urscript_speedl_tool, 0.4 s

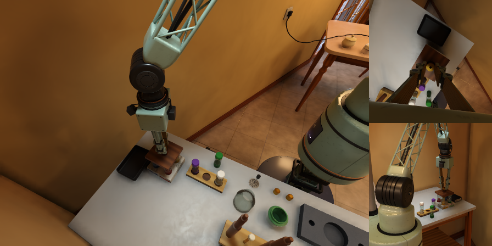R -97 598 393, 0 100 0, 10 0 100, 29. Camera 771, -2 76 64, 100 2 0

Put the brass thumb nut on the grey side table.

speedl(in_tool([0.000, 0.000, 0.000, 0.00, 0.00, 0.13]), a=5)
rq_move(191)
